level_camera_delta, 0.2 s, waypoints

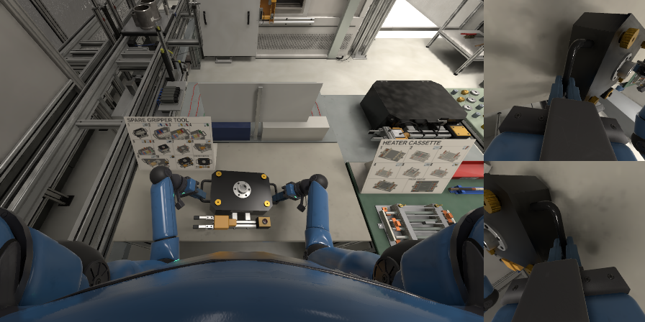R 168 864 319, -67 74 -3, 74 67 3, 12. L -181 785 303, 49 87 0, 87 -49 4, 12. Base. Head 0 58. Camera 906, 0 85 53, 100 0 0

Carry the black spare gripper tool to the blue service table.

R503484496500499501488 L499493498500500500488 B500500500 E503503
